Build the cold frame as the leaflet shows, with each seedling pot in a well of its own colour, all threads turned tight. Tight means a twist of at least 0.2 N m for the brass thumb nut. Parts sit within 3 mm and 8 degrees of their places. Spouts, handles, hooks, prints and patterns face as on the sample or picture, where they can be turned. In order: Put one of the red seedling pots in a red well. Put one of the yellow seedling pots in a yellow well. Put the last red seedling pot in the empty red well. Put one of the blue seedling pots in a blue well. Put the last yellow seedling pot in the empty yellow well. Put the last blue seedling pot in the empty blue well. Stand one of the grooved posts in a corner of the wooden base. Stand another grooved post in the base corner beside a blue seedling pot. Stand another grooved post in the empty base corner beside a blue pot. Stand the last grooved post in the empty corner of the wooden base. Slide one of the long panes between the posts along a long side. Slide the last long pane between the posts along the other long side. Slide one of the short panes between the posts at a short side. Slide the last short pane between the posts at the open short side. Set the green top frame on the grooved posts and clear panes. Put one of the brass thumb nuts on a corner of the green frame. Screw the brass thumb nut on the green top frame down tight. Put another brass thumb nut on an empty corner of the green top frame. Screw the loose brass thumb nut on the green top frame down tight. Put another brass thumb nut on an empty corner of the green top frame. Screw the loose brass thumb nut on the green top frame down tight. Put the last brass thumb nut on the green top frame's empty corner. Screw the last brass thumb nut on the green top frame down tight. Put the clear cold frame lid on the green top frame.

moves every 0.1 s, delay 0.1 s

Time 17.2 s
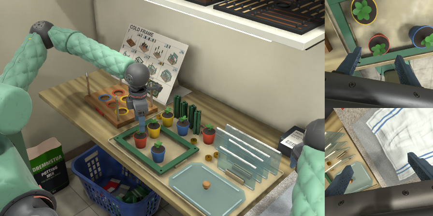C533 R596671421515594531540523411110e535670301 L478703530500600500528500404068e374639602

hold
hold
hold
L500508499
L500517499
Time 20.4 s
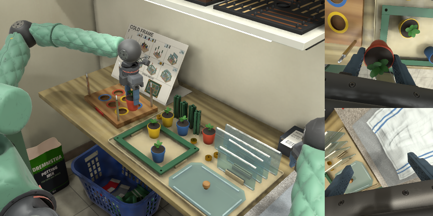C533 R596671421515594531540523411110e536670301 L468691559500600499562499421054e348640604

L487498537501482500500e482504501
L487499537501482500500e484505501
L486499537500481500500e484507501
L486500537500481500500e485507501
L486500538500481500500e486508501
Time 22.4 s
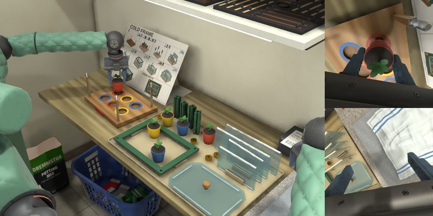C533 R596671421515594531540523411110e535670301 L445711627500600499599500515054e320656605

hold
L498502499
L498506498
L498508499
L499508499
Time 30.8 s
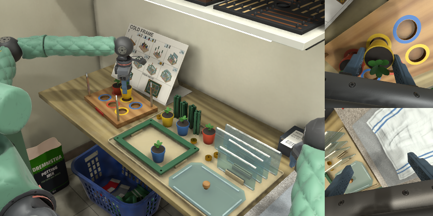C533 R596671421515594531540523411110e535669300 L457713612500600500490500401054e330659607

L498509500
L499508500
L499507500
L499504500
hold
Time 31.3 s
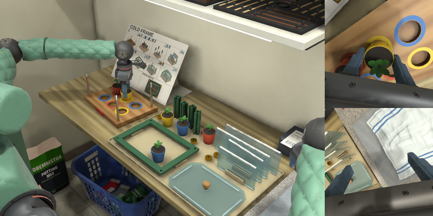C533 R596671421515594531540523411110e535669300 L457717612500600500490500401054e330661608

hold
L499500500500501500510
L499500500500501500509
hold
hold
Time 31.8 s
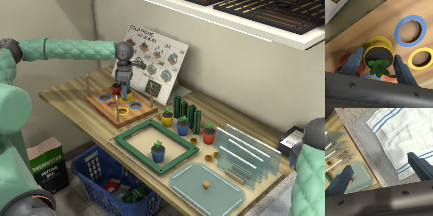C533 R596671421515594531540523411110e535669300 L457717612500600500489500401063e330661608

L498494500
L498484500
L499471499
L500458499e506484498
L506452494
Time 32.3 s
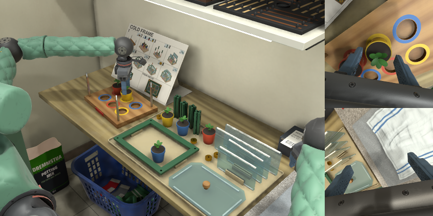C533 R596671421515594531540523411110e535669300 L457707612500600500489500401063e330657607

L515452486
L525459478
L532469472500501500500e540479498
L537479468500502500500
L539485465500503499500
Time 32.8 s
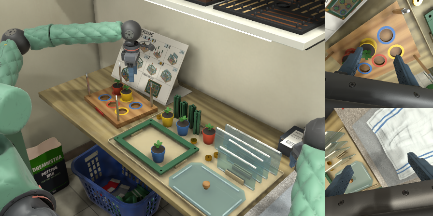C533 R596671421515594531540523411110e535669301 L471688601500600500488500401063e345647606

L540490464500503499500e548489496
L538495465500503500500e548488494
L540497464500503500500
L541499464500503499500
L540499464500503499500e551495490
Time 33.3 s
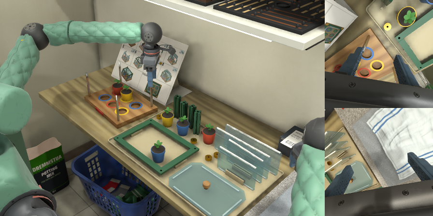C533 R596671421515594531540523411110e535669300 L493686582500600500482500402063e368641604

L540499464500503500500e551495488
L540499464500503500500e552496486
L539500465500503499500e551497484
L540499464500503499500e552498482
L539499465500503499500e550500481
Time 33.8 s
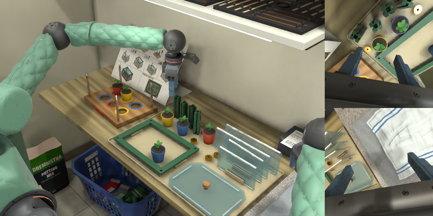C533 R596671421515594531540523411110e535669300 L515686563500600500477500403063e392638597

L539501465500503499500e552500478
L539504465500503500500e550503477
L539508465500503500500e551506475
L539512465e550508474
L535518468500502499500e545512476
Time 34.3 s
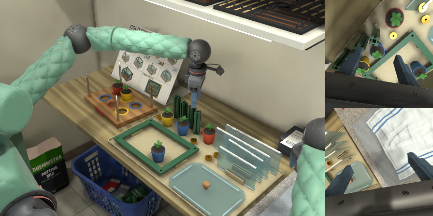C533 R596671421515594531540523411110e535669301 L537690545499600500472500404063e416638585

L528525474e538517481
L520529482e530519486
L510524491
L502515497
L498506500
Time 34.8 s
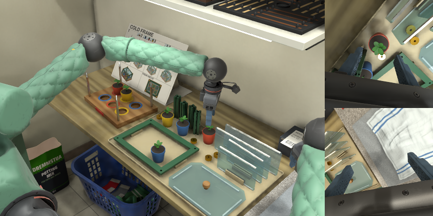C533 R596671421515594531540523411110e535669301 L547703537500600500471500404063e427644581

hold
hold
hold
L499507501500500500505
L499517501
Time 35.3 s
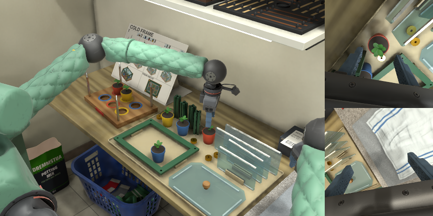C533 R596671421515594531540523411110e535669300 L547704537500600500471500404063e427644581

L498528501e507517500
L498532500e508519500
L498528500e508517499
L499519500
L499508500
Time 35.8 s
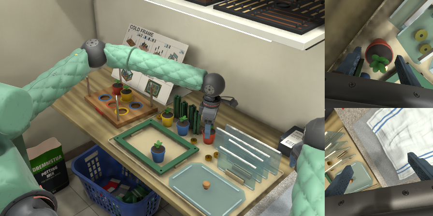C533 R596671421515594531540523411110e535669301 L546718537500600500471500404068e428651582

hold
hold
L498498500
hold
L499498500500500500483
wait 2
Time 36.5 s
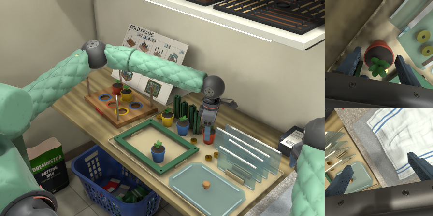C533 R596671421515594531540523411110e535669301 L547719537500600500471500404056e428651582

hold
L498494500
L498485500
L498471500500499500497
L499457500e503486493
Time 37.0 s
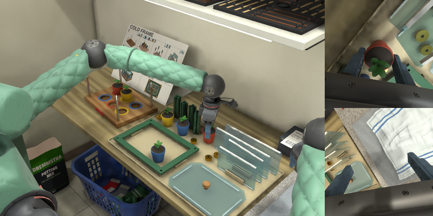C533 R596671421515594531540523411110e535669301 L546715537500600500471500404054e427649582

L497448501e502480492
L494445503e499478493
L487447508e493480497
L478453514500499500500e484484504
L468462520499497500500e475487511
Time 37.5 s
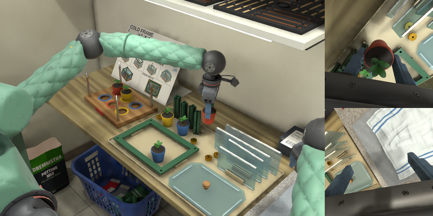C533 R596671421515594531540523411110e535669301 L543690539500600500472500404054e421637582

L459474525500494500500e467491517
L453488528500491500500e463498521
L453498528500490500500e461503522
L453505529500489500500e460506521
L453509528500489500500e460509520
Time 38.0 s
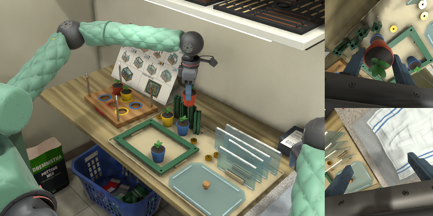C533 R596671421515594531540523411110e535669300 L521682552501600500485500401054e397634593

L454512528499489501500e460511519
L453513528499489501500e459512518
L454513528500489500500e460511515
L454513528500489500500e459511513
L454513528500490501500
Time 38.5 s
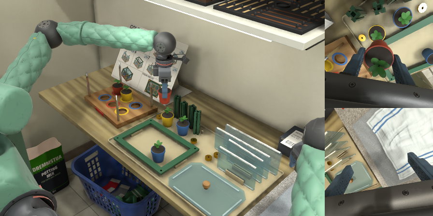C533 R596671421515594531540523411110e535669300 L495690568501600500508500400054e372639602

L454513527500490501500
L454513528500489500500
L453513528500489500500e456514507
L453514529500489500500e455514505
L453513528500489500500e456515503
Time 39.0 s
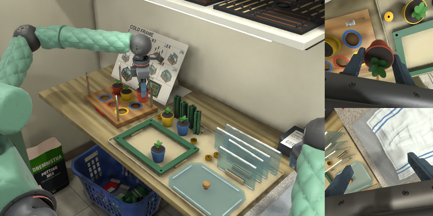C533 R596671421515594531540523411110e535669300 L471697583500600500527500404054e346646606

L454514527500489500500e458516501
L454516528500490501500
L456517527500492501500
L459518526500494500500
L465517521500496500500
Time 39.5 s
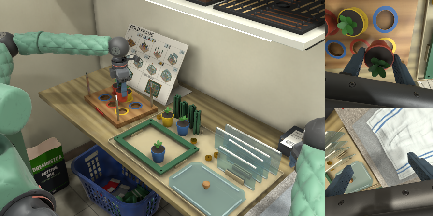C533 R596671421515594531540523411110e535669300 L450705595500600500541500409054e321656605

L477515513e482509498
L488509507
L496503502
L498500500
hold
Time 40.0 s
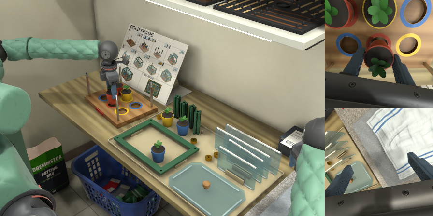C533 R596671421515594531540523411110e535669300 L442711600500600500543500410054e315659604

hold
L499502500
L499506500
L499508500
L499508500
